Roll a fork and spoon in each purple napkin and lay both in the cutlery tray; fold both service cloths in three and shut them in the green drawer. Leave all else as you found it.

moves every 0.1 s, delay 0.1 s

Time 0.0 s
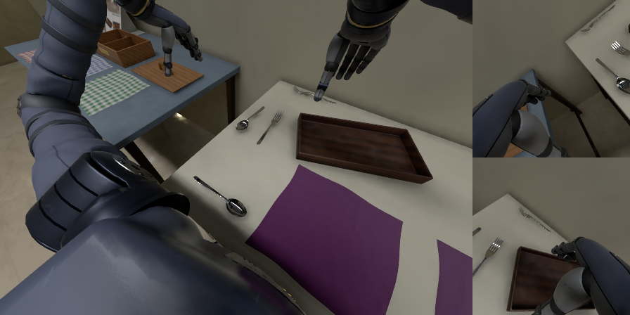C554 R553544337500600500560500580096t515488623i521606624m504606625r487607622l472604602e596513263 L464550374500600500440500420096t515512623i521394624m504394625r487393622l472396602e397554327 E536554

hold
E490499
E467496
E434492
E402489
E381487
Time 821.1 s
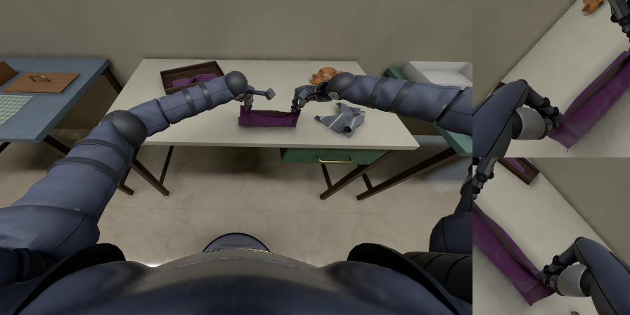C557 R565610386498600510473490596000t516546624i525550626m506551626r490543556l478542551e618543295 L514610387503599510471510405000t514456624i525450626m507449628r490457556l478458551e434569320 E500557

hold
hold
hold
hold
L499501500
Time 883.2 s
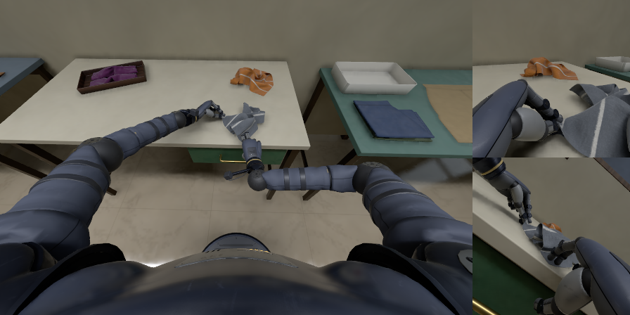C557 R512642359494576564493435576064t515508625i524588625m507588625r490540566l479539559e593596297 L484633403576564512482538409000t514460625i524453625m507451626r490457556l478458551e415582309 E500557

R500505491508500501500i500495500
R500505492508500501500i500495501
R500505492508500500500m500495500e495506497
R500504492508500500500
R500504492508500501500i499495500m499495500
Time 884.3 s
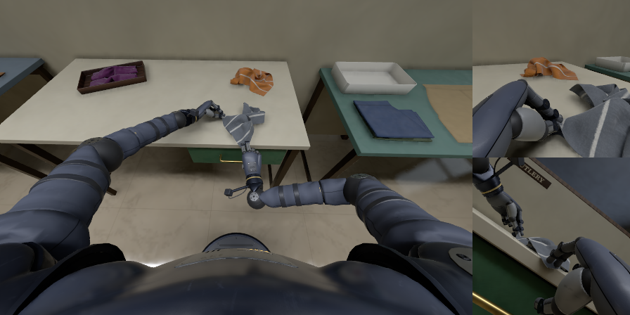C557 R512643353493557582495418556059t515509624i523582626m506584626r490540566l479539559e589603292 L484634403576564512482538409000t514460625i524453625m507451626r490457556l478458551e415582309 E500557

R500501501508500501500t501509499i500496499m500495499r500500498l500500499
R500500502510500501500t500505500i501498500m500496500r499500500l501500500
R500500503510500501500t500507500i500496500m500496500r500500499
R500500503510500501500t500502500i500498500r500500501l500500501
R500500503510500501500t500505499i500496499m500497499l500500499
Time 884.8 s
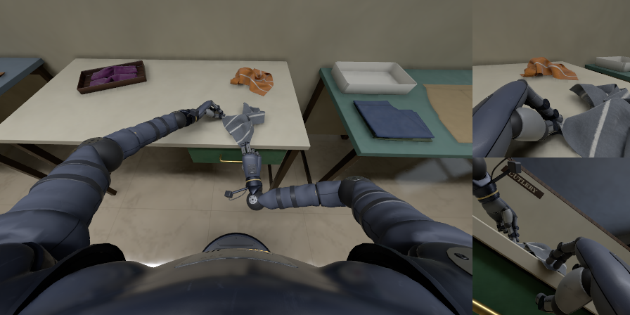C557 R512643354492545589496411545048t515516624i524579626m506579625r490540565l479539559e587605291 L484634403576564512482538409000t514460625i524453625m507451626r490457556l478458551e415582309 E500557

R500500502509500501500t501514498i500492499m500493498r500501498l500500498
R500500502507500501500t500503500i500495500m500495500r500500501l500500501e491503502
R500499501504500500500r500500501l500500501
R500497501502500500500t500502500i500499500m500499500r500500501
R500497501t500500501i500498500m501498500
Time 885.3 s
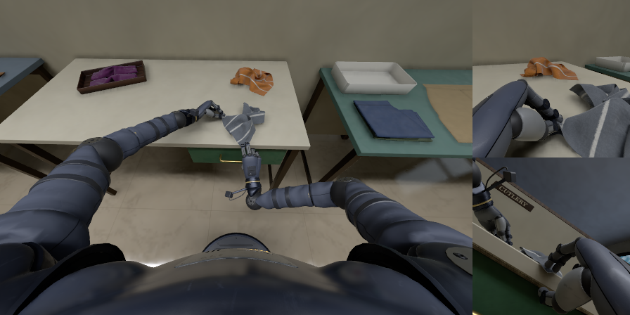C557 R511642355491531595497405531034t515523624i523571625m506573625r490540566l478539559e583607291 L484633403576564512483538409000t514460625i524453625m507451626r490457556l478458551e415582309 E500557

R500497501t500503500m500498500
R500497501t500511498i500494499m500494499r500500498l501500498
R500497501t500504500i500496500m500496500r500499500l501500500
R500497501t500502501m500497501r500500501l500500501
R500497501t499499501i500498501m500497501
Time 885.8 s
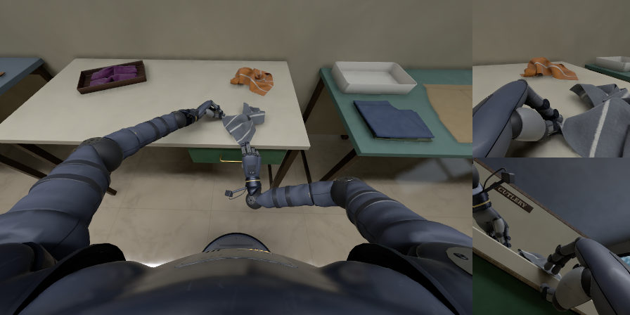C557 R511641356491531595497405530020t516531623i523566625m506567624r490540565l479539558e583606292 L484633403576564512482538409000t514460625i524453625m507451626r490457556l478458551e415582309 E500557

R500497501t500502500i500497500m500496500
R500497501t500504500i500496500m500495500
R500497501i500495500m500495500
R500498501t500503500i500496500m500495500
R500498500t500504500i500495500m500495500
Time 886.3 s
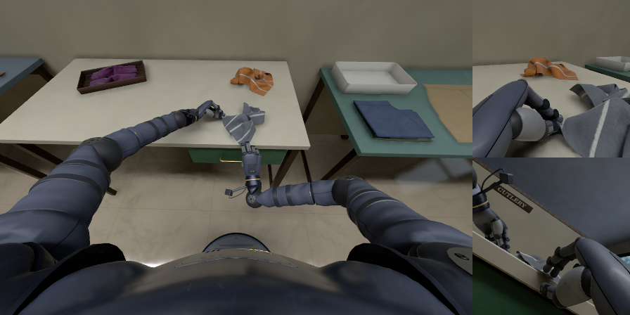C557 R511639356491531595497405530014t515533624i523562625m506561625r490540566l478539560e583605292 L484633403576564512482538409000t514460625i524453625m507451626r490457556l478458551e415582309 E500557

R500497500t500506498i500497499m500497499r500500499l500500499
R500497501t501514495i499493498m500494497r500500497l501500497
R500497501t500503500i500496500m500496500r499500500l501500500
Rt499498502r500500501
Rt500498502i500497501m500497501
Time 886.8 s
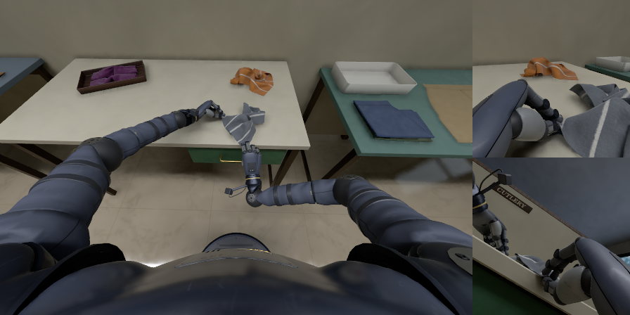C557 R511637357491530595497405530000t515541622i523555625m506555624r490540565l479539558e584605292 L484633403576564512482538409000t514460625i524453625m507451626r490457556l478458551e415582309 E500557

Rt500502501i500495500m500495500
Rt500504500i500494499m500495500
Rt500506500i500493499m500494500
Rt500507499m500494499
Rt500508499m500497499
